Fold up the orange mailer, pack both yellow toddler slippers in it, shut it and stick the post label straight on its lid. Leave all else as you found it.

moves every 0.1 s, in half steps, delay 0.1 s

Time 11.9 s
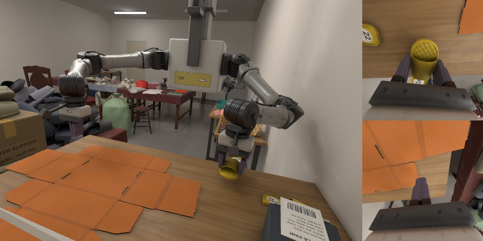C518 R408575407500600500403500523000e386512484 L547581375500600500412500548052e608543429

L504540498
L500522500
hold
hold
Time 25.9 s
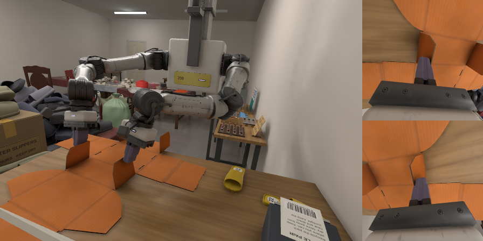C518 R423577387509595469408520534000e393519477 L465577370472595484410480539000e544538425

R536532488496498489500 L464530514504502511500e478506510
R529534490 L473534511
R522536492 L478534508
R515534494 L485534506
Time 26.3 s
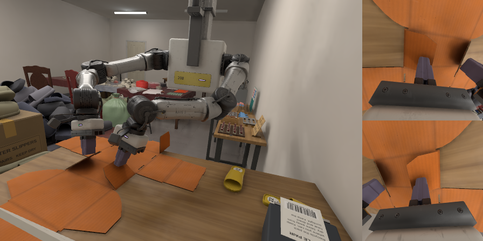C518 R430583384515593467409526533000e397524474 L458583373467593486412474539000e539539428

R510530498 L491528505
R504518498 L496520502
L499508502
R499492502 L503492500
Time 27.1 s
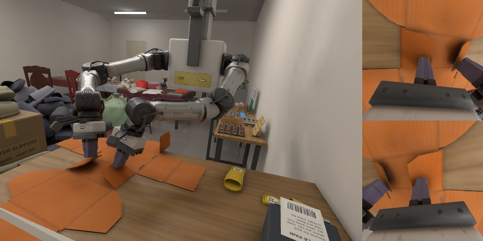C518 R429580385514593467409525533000e394521476 L459580373468594485411476539000e542538426

R459444515504500508500 L543444484498500493500
R475468511e486472507 L527468489
L508488496
hold
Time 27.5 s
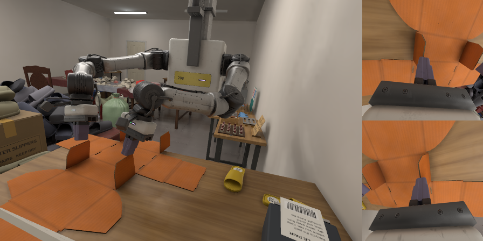C518 R422570387510594469408521534000e390515478 L466570370471594484410479539000e546535423

hold
hold
R527504518506498492500 L497500495493516496540
R557508538513496482500 L493502489486536491540
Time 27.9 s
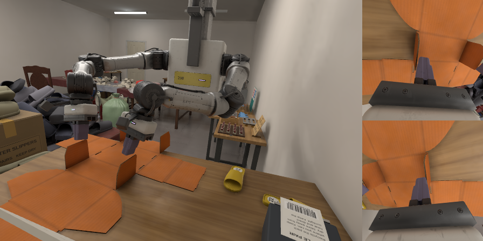C518 R423570388510594469408521534000e390515478 L466570370471594484411480540000e546535423

R578512550516496474500 L490502484480552486540
R586516554518496473500 L487500481477562484540
R592522549515496476500 L485498480477568484540
R593530539511496481500 L487500478477568484540
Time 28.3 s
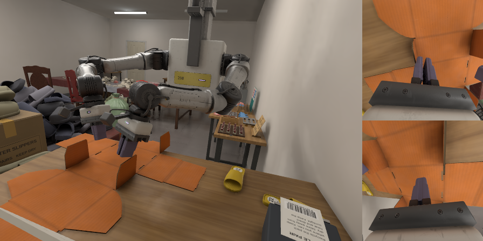C518 R440573398528594481412533534000e391520479 L463570366473594481433496575015e541530423

R588534529507496485500 L488500480479566482540
R577536520503498490500 L489502483479562482536
R565534513500500494500 L490506484482554485500
R556528508498500496500 L493516486486542488500
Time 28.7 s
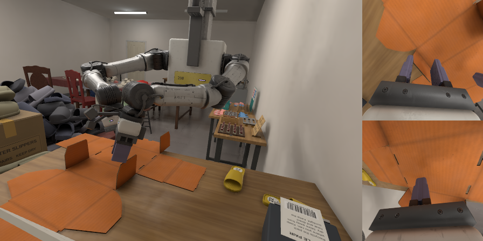C518 R458581404538591485415540534000e395526477 L461571362475594478476516596051e535525424

R542522506 L495528496492524494500
R530516504 L499536502497508497500
R516510503 L500526503
R506504502 L500510503500500500500
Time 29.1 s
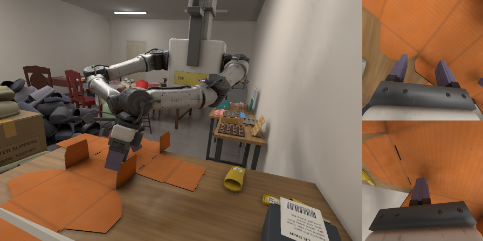C518 R466585405539591484416542534000e398529475 L460577361476594477491522597064e532527426

L500500500
hold
R500502500 L500502500
R502514501 L502522504
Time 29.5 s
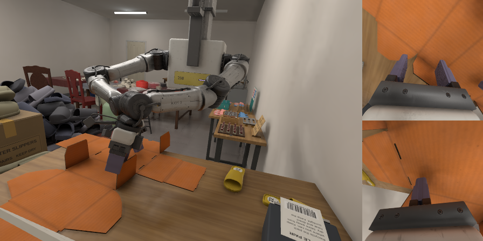C518 R467585405539591484416542534000e398529475 L460577361476594477491522597064e532527426

R503524503 L503540505
R503524503 L505542507
R501516498 L503530505
R500512497 L503516505e511506496
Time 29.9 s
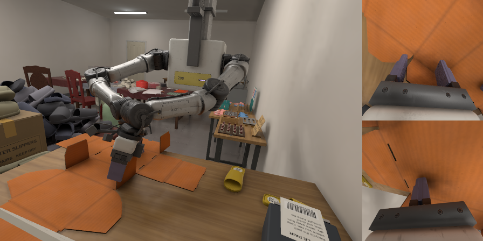C518 R467589405539591485416542534000e399531475 L461584362476594476491522597065e532531427

R501514498 L504512511
L507512516
L507512519
L507508519504500498500
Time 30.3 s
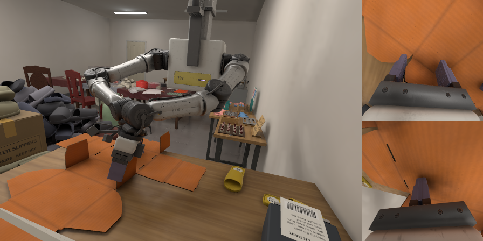C518 R467589405539591485416542534000e399531475 L461584363476594475492523597067e536532426

L506504521508500496500
R500514500 L508498522511500493500
L508490522515500492500
R500514500498502499500 L509484523517500489500
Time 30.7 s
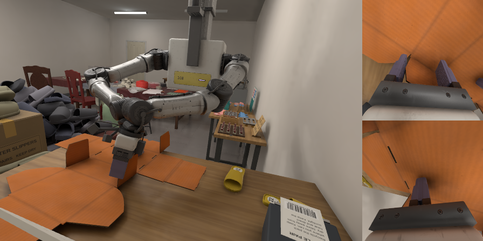C518 R467590405539591485416542534000e399531475 L462582365479596481494518598066e535530425

L509480526520498488500
L510476529522498487500
L513476532522500487500
L513476534521502484500
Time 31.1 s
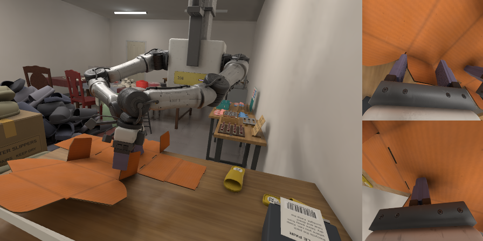C518 R467590405540590484416543534000e399531475 L464576369488599493495507600066e531525426

L516478537520504485500
L519482540513516488500
L526486543506528490500
L530490546502534491500
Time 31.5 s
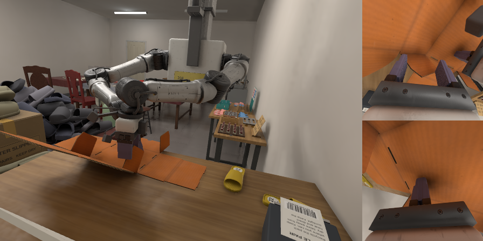C518 R467590405540590484416543534000e399531475 L467570375496600500507500600065e535524424

L530492546505536491500
L530494546512536492500
L527496546519534493500
L525500545521524494500
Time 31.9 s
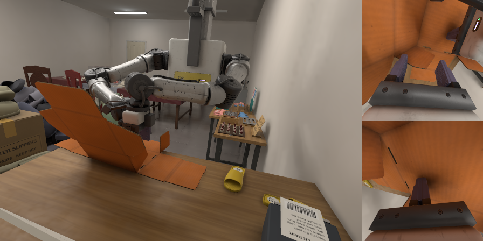C518 R467590405540590484416543534000e399531475 L473567384502600505533495594065e543526421

L521504544519512493500e517508499
L518508541518504494500e514510499
L516510537515500494500e511512499
L512512529512500495500
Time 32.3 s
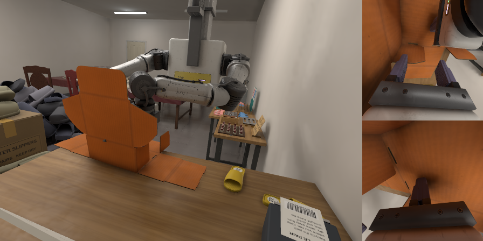C518 R467590405540590484416543534000e399531475 L476567392506599515537484591064e547528420

L509514518509500495500
L507512511
hold
hold
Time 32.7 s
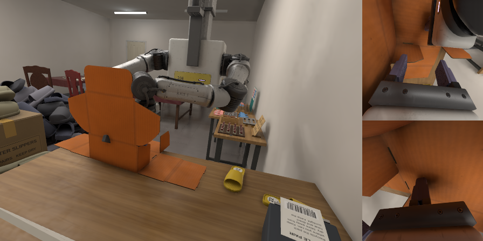C518 R467590405540590484416543534000e399531475 L477567393507598517537482591065e547528420

R504484511497498503500
R508462525494498510500
R518466559485502521500
R524486593476506532500
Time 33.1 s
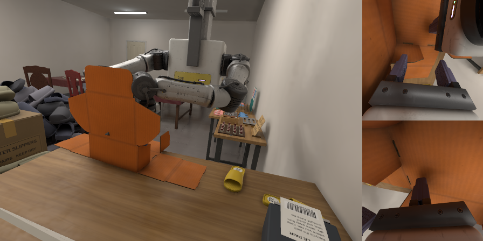C518 R469584410532592479413537532000e396527476 L477567393507598517537482591064e547529420

R528500613471508538500
R530500611469510540500
R531504607469510540500
R527510598471508538500
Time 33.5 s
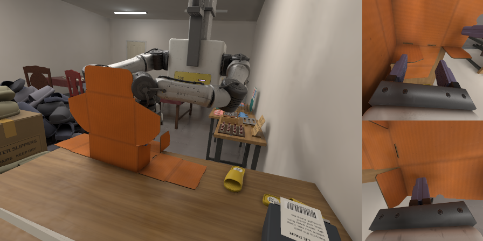C518 R474584431507592460407520531000e395528478 L477567393507598517537482591065e547529420

R522532571472508534500
R516554543474508531500
R512558523481506523500e553534474
R507548511486504517500e548506467
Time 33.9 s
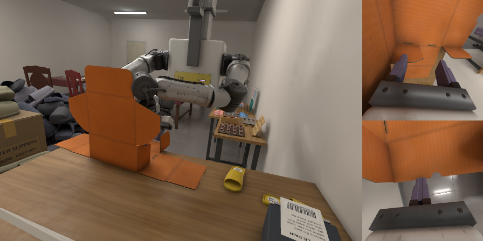C518 R479593444482580442406503534000e407539472 L477567393507598517537482591065e547529420

R498526490492502509500e529480469
R492506478e508474481
R493488484502500501500
R498476493
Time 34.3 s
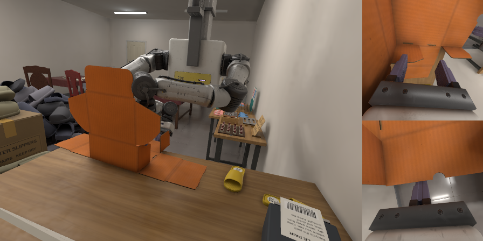C518 R478595442478576440406500535000e410535467 L477567393507598517537482591065e547529420

R498466493
R498462490
R496458486
R494456479
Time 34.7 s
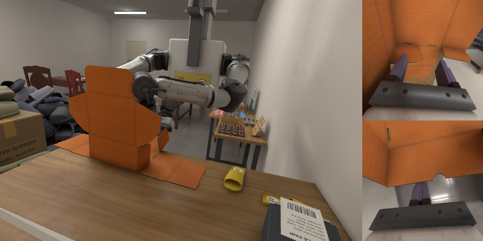C518 R477588440477577440406500535000e409530466 L477567393507598517537482591065e547529420

R491456474
R489458470
R489464467
R489470467
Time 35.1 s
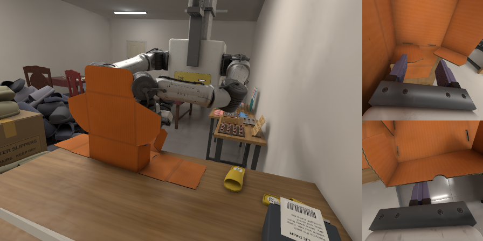C518 R475579434477577440406500535000e406523465 L477567393507598517537482591065e547529420

R488476464
R488480464
R489486467
R488492471
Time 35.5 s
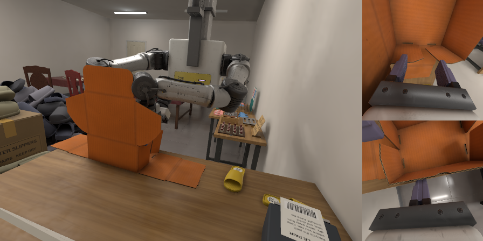C518 R472575426477577440406500535000e404519466 L477567393507598517537482591065e547529420

R491496477
R494498482 L505512507504500498500
R498500490 L506516508499498502500
L506518508492498504500
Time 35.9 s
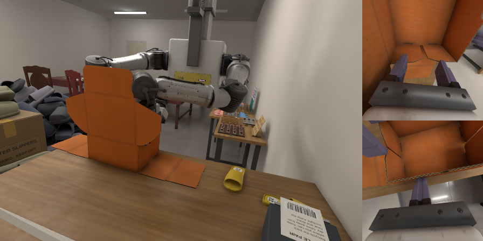C518 R470574422477577440406500535000e404517466 L477567393506599515537484592065e548529420

L509518508489498504500
L509518511489498504500
L511518509488498505500
L508518509489498504500
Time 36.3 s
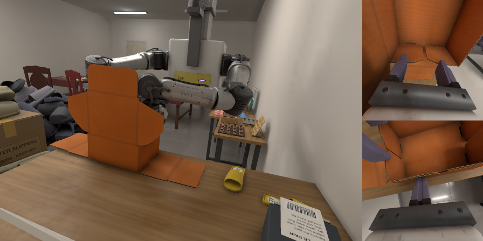C518 R471574422478577440406500535000e404517466 L478568394500600503536497593065e554532419

L508516506494498500500
hold
hold
hold
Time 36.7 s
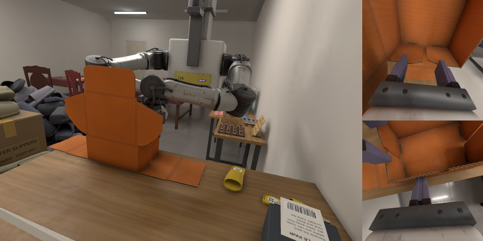C518 R470574422477577440406500535000e404517466 L478569394499600500535501594063e555532419

R502476523
R497454544504500498500
R458458556515500494500
R416472557525500492500
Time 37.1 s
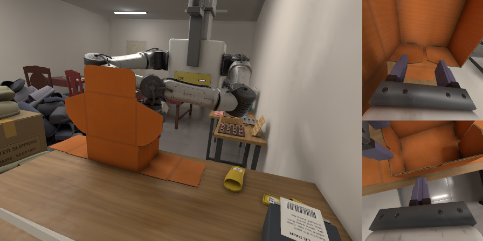C518 R470568428479578441406500535000e402515467 L478569394500600500535500594064e555532419

R391478558529500490500
R388482555529500490500
R388486550527500489500 L503514505
R387492541527500489500
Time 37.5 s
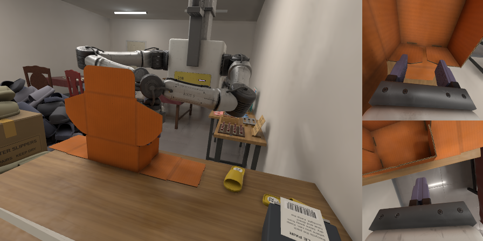C518 R444563441486591461406500535000e378505495 L478569394500600500535500594064e555532419

R385504516524500487500
R386518490523500485500
R387526476520500485500
R388528471517498486500
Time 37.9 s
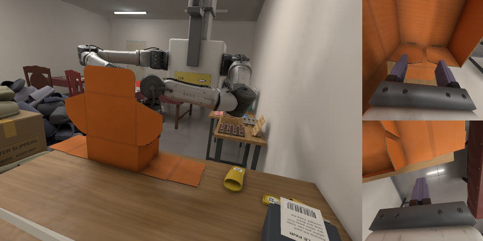C518 R419565440496597477406505535000e371504514 L478569394500600500535500594064e555532419

R387528470517498486500e495496519
R388528469517498486500
R392528470516498487500
R400532473516498487500
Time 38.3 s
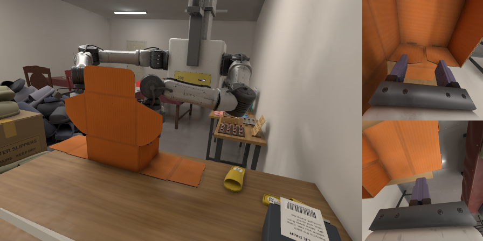C518 R394571434508599489407511535000e371504515 L478569394500600500535500594064e555532419

R425544481511498491500
R455558488507500495500
R481560497504500498500
R496550502
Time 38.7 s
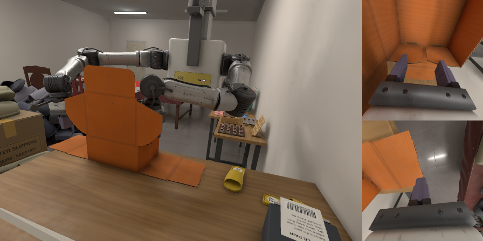C518 R383582430514599495408514535000e372509510 L478569394500600500535500594064e555532419

R500530503
R503512503
hold
hold
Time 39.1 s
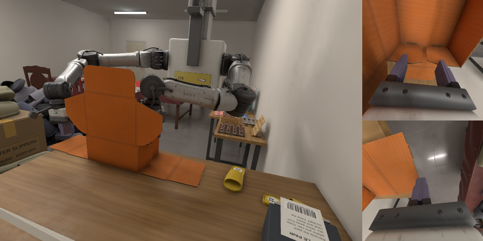C518 R383585430513599495407514535000e373511509 L478569394500600500535500594064e555532419

hold
hold
R502502504
R502502507
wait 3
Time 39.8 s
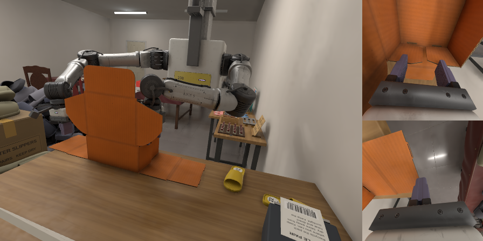C518 R383585431513599495407514535000e373511510 L478569394500600500535500594064e555532419

R493520481500492500500
R486538464500486500500
R490546471500490500500
R498544490
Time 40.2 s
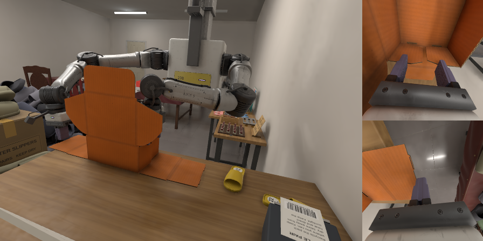C518 R381592425514599496405514529000e376514503 L478569394500600500535500594064e555532419

R507528498
R515510497
R513494497
R507484501500500497500
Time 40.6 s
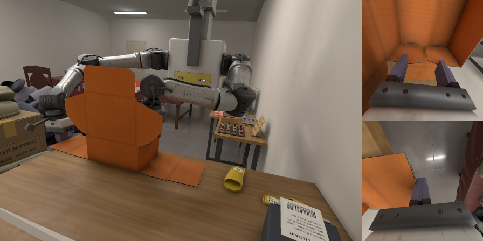C518 R382595425513599496405514529000e376516502 L478569394500600500535500594064e555532419

R507476501e496484502
R510470501500500494500
R514462499498500490500
R517458499496500486500
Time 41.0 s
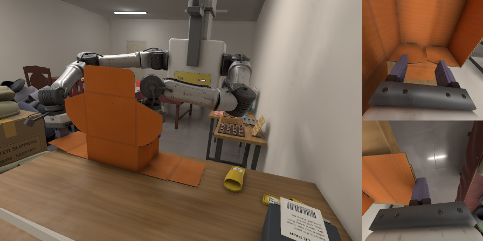C518 R383588424517598495406518529000e375513503 L478569394500600500535500594064e555532419

R521454497494500482500
R525448495494500479500
R532444493496500483500
R535444493496500486500
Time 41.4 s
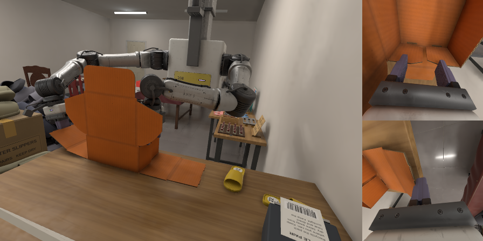C518 R387577423529595491409530528000e374510506 L478569394500600500535500594064e555532419

R540444492497500487500
R542446491497500487500
R547446490497500487500
R550446490497500487500e501480493
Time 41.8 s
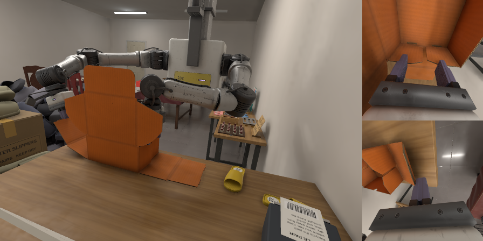C518 R396565421537592489412539527000e374508506 L478569394500600500535500594064e555532419

R554446488496500486500
R554450485496500486500
R556458487496500489500
R552464488498500490500
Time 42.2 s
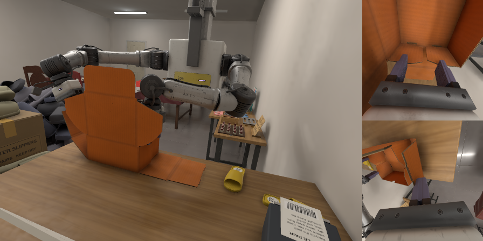C518 R407554417545588486416548525000e374504504 L478569394500600500535500594064e555532419

R532478493
R511494499500500497500
hold
hold
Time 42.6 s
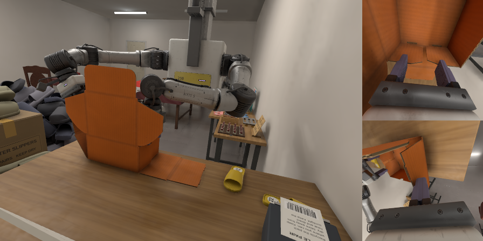C518 R411551416548587486417550525000e375504503 L478569394500600500535500594064e555532419

R502500501500500500540
R512500502500500500540
R523498501500500500540
R531502497500500500540
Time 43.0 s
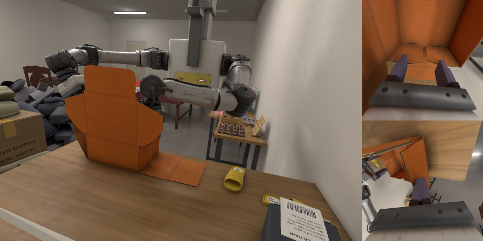C518 R413551416548587486417550525000e375504503 L478569394500600500535500594064e555532419

R535506493500502500540
R538510492500500500540
R538512492500500500540
R538514492501500498540e510496479
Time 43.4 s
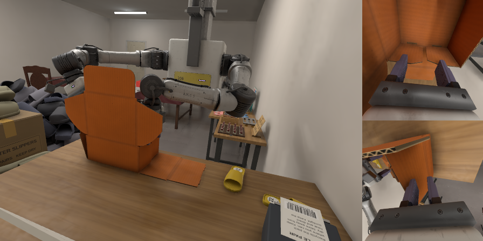C518 R421552413548587485417550525032e376505499 L478569394500600500535500594064e555532419

R536518491501500498540e510500482
R535520493500500500539
R532526493
R531530494
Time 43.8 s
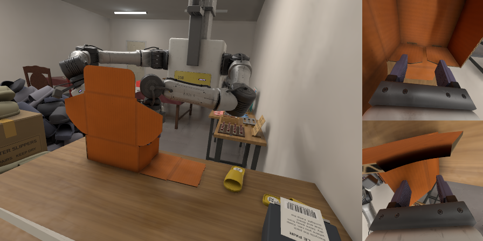C518 R427556411548587485417550526063e378505495 L478569394500600500535500594064e555532419

R531532494
R531532494502500504500
R528532495504500508500
R525530495503500513500
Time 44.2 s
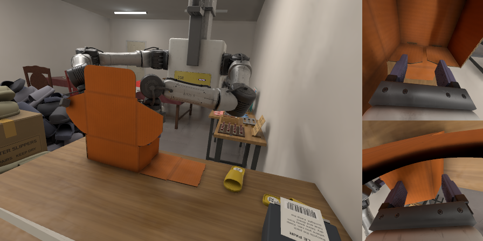C518 R434562410546588486416548526079e381508491 L478569394500600500535500594064e555532419

R521530497504500517500
R517526499506500524500
R511522499510500529500
R508520499510500529500e527476462
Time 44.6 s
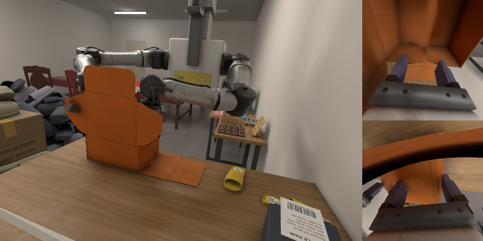C518 R438568408530595491409532528080e386506483 L478569394500600500535500594064e555532419

R507520501508500528500
R506522502508500528500
R505526504508500528500
R503532503508500525500
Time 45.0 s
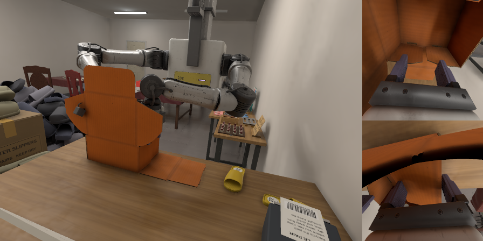C518 R439573408510599496405511530080e391503476 L478569394500600500535500594064e555532419

R502532501508500522500
R500522503504500514500
hold
hold
